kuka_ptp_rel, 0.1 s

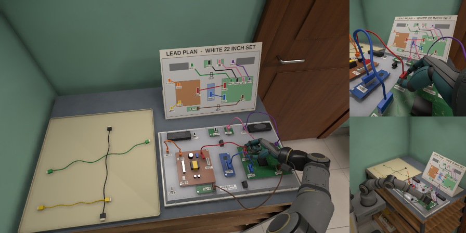R joints 65 55 15 66 50 78 -67, 466 -279 897, 7 70 -71, 98 7 17, 9, tips 20 26 103, 12 58 105, 6 38 53. Torso joints 486. Base. Camera 159 35 1601, 58 -7 -81, -13 -99 0

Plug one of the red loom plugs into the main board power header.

PTP_REL {A1 0.21, A2 0.63, A3 0.25, A4 -0.29, A5 0.06, A6 0.31, A7 -1.14}
GRIP(0.0)
